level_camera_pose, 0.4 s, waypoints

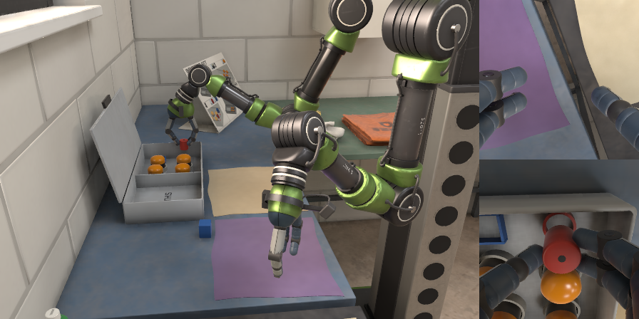R -201 510 1308, 0 100 -1, 99 0 16, 21, tips 0 -19 145, 12 19 147, -12 19 146. L 77 474 614, 0 100 0, -36 0 -93, 52, tips 0 35 146, 12 -34 146, -12 -34 146. Base. Camera 594, 0 41 91, 100 1 0
R450627577500600499599500516021t500500500i500500500m500500500 L519619403500600500464500407052t500500500i500500500m500500500 B500500500

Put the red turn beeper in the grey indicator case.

R450635577500600499599500516006t500512496i500489496m500491497 L519619403500600500464500407053i500499500
